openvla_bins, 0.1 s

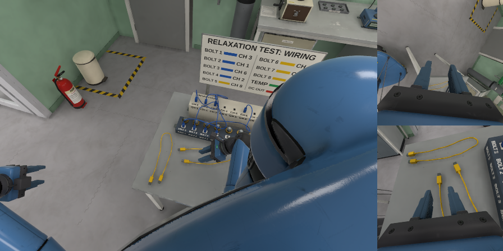R 65 149 891, -73 37 57, 10 -77 63, 36. L -522 172 635, 2 4 100, 5 -100 4, 40. Base. Head -36 57. Camera 1750, 0 -54 -84

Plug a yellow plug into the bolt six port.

124 130 130 135 120 128 98 128 128 128 128 128 128 108 128 128 128 128 128
